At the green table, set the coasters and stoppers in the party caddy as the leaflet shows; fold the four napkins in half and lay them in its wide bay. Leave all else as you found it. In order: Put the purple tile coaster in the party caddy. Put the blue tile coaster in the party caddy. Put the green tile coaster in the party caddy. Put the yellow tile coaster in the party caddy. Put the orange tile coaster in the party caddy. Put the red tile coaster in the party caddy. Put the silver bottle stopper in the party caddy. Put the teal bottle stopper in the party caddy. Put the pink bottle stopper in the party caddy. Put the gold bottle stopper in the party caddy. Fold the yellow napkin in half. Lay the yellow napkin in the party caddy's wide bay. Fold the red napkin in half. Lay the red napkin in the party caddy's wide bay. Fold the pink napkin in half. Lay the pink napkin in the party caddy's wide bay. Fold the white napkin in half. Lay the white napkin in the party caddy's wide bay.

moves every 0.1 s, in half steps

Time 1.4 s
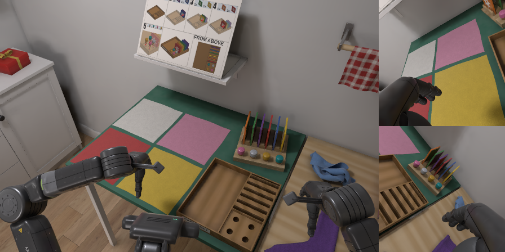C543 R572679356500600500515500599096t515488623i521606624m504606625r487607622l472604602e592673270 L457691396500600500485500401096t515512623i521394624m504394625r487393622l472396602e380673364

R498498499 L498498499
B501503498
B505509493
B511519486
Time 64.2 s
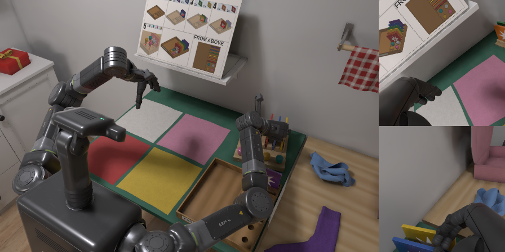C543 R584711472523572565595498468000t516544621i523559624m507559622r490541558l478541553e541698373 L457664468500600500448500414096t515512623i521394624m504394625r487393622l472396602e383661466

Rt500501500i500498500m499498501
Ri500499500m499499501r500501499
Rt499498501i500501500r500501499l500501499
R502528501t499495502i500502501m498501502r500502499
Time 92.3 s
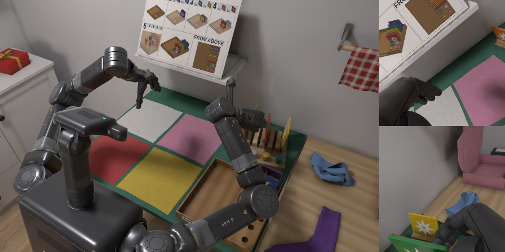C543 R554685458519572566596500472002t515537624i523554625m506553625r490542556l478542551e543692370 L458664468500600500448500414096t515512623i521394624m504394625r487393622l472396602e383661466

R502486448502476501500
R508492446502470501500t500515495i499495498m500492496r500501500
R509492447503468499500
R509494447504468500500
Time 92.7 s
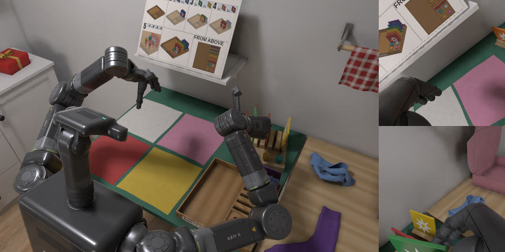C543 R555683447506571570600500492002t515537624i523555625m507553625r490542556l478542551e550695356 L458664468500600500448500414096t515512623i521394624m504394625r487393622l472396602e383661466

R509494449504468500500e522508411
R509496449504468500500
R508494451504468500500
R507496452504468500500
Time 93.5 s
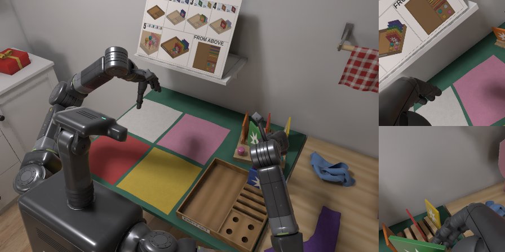C543 R558682427474568569593499537002t515537625i523555625m507553625r490543556l478542551e553695320 L458664468500600500448500414096t515512623i521394624m504394625r487393622l472396602e383661466

R509494449504466500500
R508494451504468502500
R506496454504470502500
R506496454503468499500
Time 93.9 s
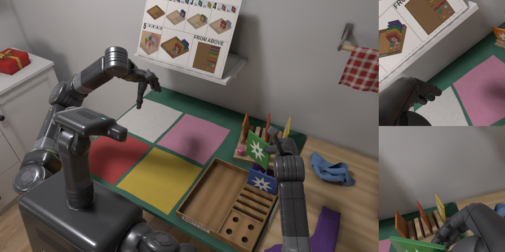C543 R559682417459566563582498557002t515537625i523555625m507553625r490543556l478542551e551691305 L458664468500600500448500414096t515512623i521394624m504394625r487393622l472396602e383661466

R507494452503468499500
R507494452504468500500
R507496452504468500500
R506502459504472500500
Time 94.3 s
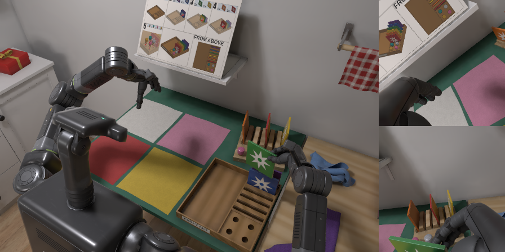C543 R561681407446565553567496574002t515537625i523555625m507553625r490543556l478542551e548686295 L458664468500600500448500414096t515512623i521394624m504394625r487393622l472396602e383661466

R504508469503476499500
R503520479502482501500
R502532486502488501500
R503542493
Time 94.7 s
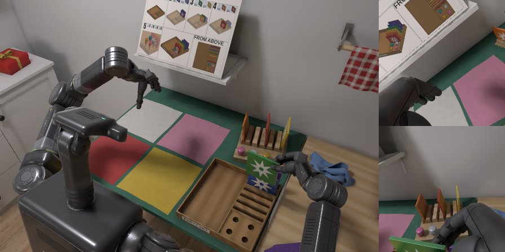C543 R562686402439564547557494582002t515537625i523555625m507553625r490543556l478542551e546682292 L458664468500600500448500414096t515512623i521394624m504394625r487393622l472396602e383661466

R503548499500498500500
R503552504
R505552504
R503544504
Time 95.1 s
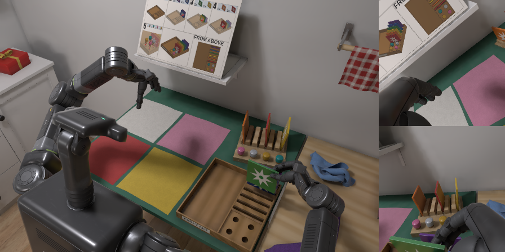C543 R564697402438564546556495583002t515537625i523555625m507553625r490543556l478542551e545680290 L458664468500600500448500414096t515512623i521394624m504394625r487393622l472396602e383661466

R501534503
R500524500
R500514500
R498506499
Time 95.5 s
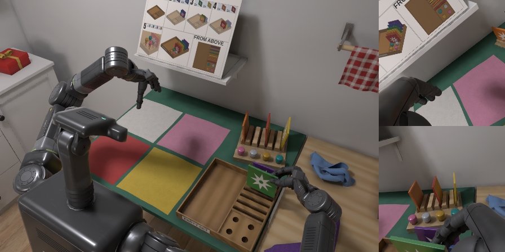C543 R564703403439564546556494582002t515537625i523555625m507553625r490543556l478542551e545681290 L458664468500600500448500414096t515512623i521394624m504394625r487393622l472396602e383661466

hold
hold
Ri500496499
hold
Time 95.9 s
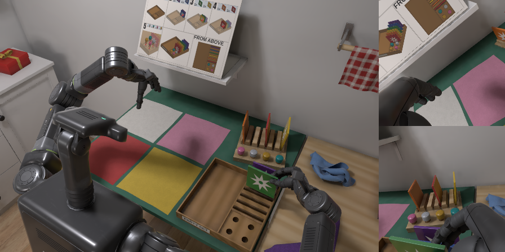C543 R564704403439564546556495582002t515537625i523555625m507553625r490543556l478542551e545681290 L458664468500600500448500414096t515512623i521394624m504394625r487393622l472396602e383661466

hold
R496496500
hold
hold
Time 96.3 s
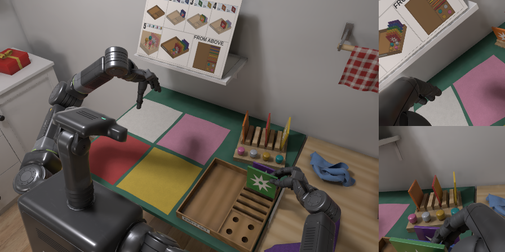C543 R564704403439564546556495582002t515537625i524555625m507553625r490543556l478542551e545681290 L458664468500600500448500414096t515512623i521394624m504394625r487393622l472396602e383661466

hold
R497498501502498501500
R497502501502496501500
R499508502502494501500
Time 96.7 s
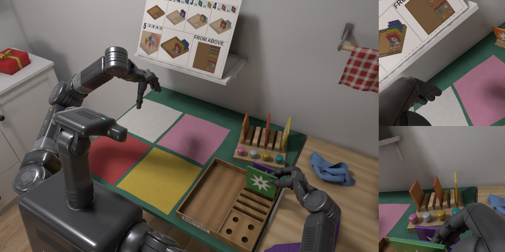C543 R564704403438563546555494583002t515537625i524555625m507553625r490543556l478542551e546682291 L458664468500600500448500414096t515512623i521394624m504394625r487393622l472396602e383661466

R499512502504492502500
R498512504505492503500
R496512503504494502500
R497508501502496501500
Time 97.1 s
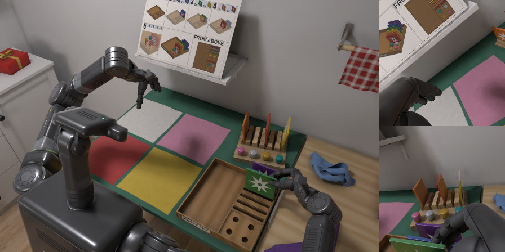C543 R564707404435562544551493586002t515537625i524555625m507553625r490543556l478542551e547686293 L458664468500600500448500414096t515512623i521394624m504394625r487393622l472396602e383661466

R498506499
R498504499501500503500
R498506499
R498506499501500503500
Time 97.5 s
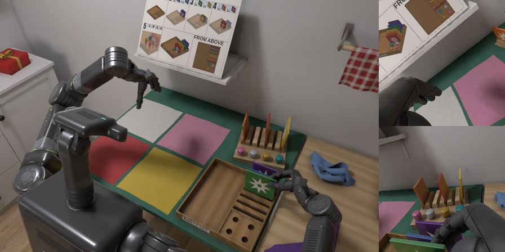C543 R564709404434561544550493586002t515537625i524555625m507553625r490543556l478542551e547687293 L458664468500600500448500414096t515512623i521394624m504394625r487393622l472396602e383661466

R499508497501500503500
R500508496503500504500
R502508496
R499508497504500502500
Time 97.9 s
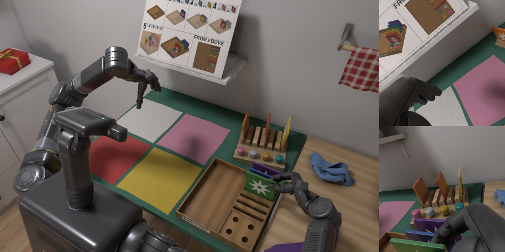C543 R565711403432559545551493586002t515537625i524555625m507553625r490543556l478542551e547687293 L458664468500600500448500414096t515512623i521394624m504394625r487393622l472396602e383661466

R498510499
R497508496
R499506497
R498504499
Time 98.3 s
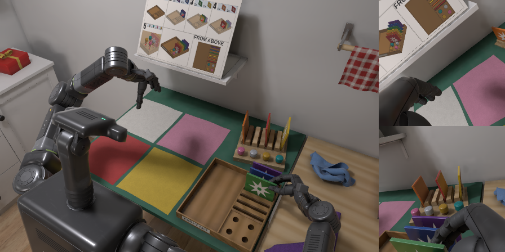C543 R565713403432558545551492586002t515537625i524555625m507553625r490543556l478542551e546687293 L458664468500600500448500414096t515512623i521394624m504394625r487393622l472396602e383661466

R497500501
hold
hold
R496500500
R496504500
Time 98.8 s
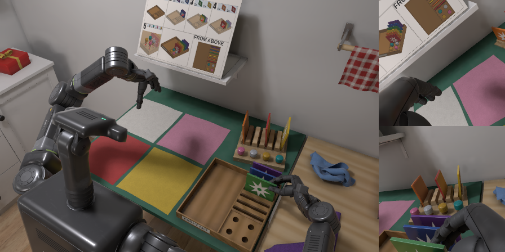C543 R565714403432558545551492586002t515537625i524555625m507553625r490543556l478542551e546688293 L458664468500600500448500414096t515512623i521394624m504394625r487393622l472396602e383661466

R495506502
R495506502t500511496m499494497
R495504502t500504499i500499500m500498499
R496502500t500499500i500501500m500501500
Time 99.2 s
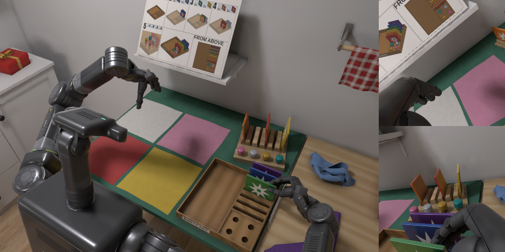C543 R565715403432558546551492586004t515535625i524555626m507552625r490543556l478542551e546688293 L458664468500600500448500414096t515512623i521394624m504394625r487393622l472396602e383661466

Ri500502500m500502500
Rt500499500i500503500m500503500
Rt500499499i500503500m500504500
Rt500498499i500504500m500506501
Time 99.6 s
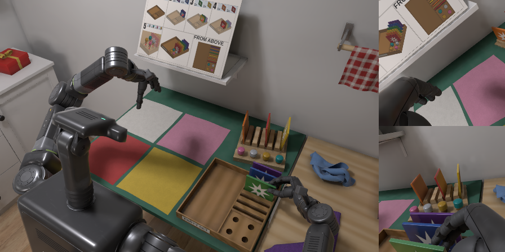C543 R565716403432558546551492586008t515532625i524558625m506552624r490543556l478542551e546688293 L458664468500600500448500414096t515512623i521394624m504394625r487393622l472396602e383661466

Rm501507501
Rt500498500m501509502
Ri500502500m501514502r500500503l501498503
Rt500500501m500515503r500499504l500499503
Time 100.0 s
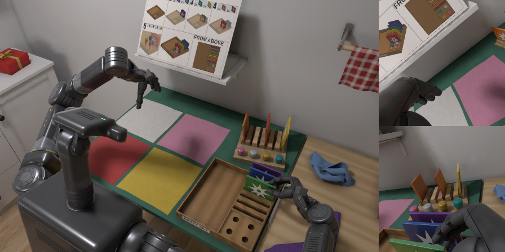C543 R565716403432558545551492586013t515530624i524561625m507555622r490542558l478541552e546688293 L458664468500600500448500414096t515512623i521394624m504394625r487393622l472396602e383661466

Rt500501500m500516504r500498507l500499504
R497496501m500515504r500499504l500499502
R503492499m500514504r500501503l501497504
R509488495m500513504r500500502l501498503
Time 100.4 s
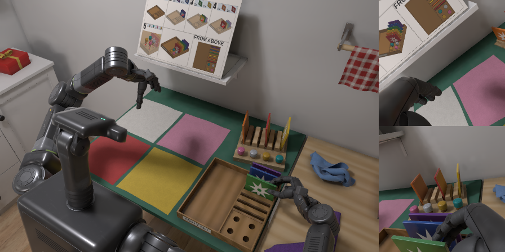C543 R565715402432558545551492586016t515532624i524562625m506563625r490542563l478539557e546687293 L458664468500600500448500414096t515512623i521394624m504394625r487393622l472396602e383661466

R512482493m500512504r500500502l501499503
R514480489
R514478489m500504501r500500501
R515478487i500501500m500494498r500499501l500501501
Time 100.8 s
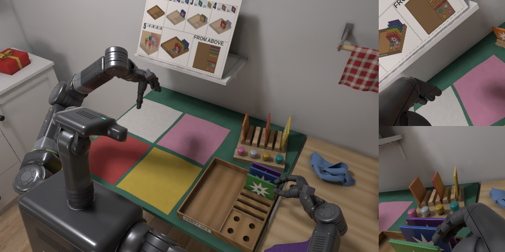C543 R569712400432558545551492586020t515532624i524562625m506572628r490541565l479538559e546687293 L458664468500600500448500414096t515512623i521394624m504394625r487393622l472396602e383661466

R511482490m500491498
R509486491m500492498r500499501
hold
Rm500498499
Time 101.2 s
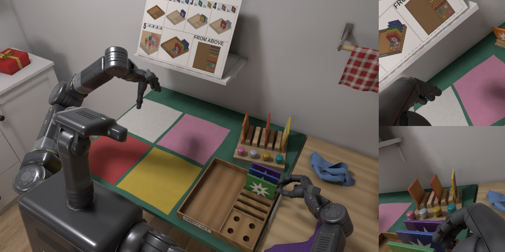C543 R571710399432558545551492586016t515532624i524563625m506563625r490540566l479539559e546687293 L458664468500600500448500414096t515512623i521394624m504394625r487393622l472396602e383661466

hold
hold
hold
hold
